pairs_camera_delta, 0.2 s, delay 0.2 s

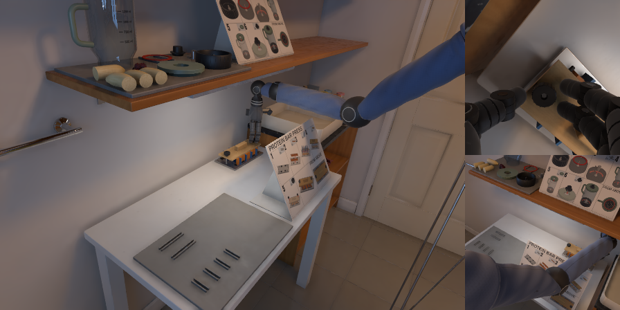R 109 -95 1611, -7 88 47, 5 48 -88, 38, tips 0 -31 177, 15 30 178, -15 30 178. Base. Camera 732, 6 -89 -46

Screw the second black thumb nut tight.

position x=-1 y=+1 z=+0 rotation rx=+2.8 ry=-42.3 rz=-21.8 grip=-1 thumb thumb_x=+0 thumb_y=+0 thumb_z=+0 index index_x=+0 index_y=+0 index_z=+0 middle middle_x=+0 middle_y=+0 middle_z=+0 | base forward=+0 left=+0 turn_left=+0.0
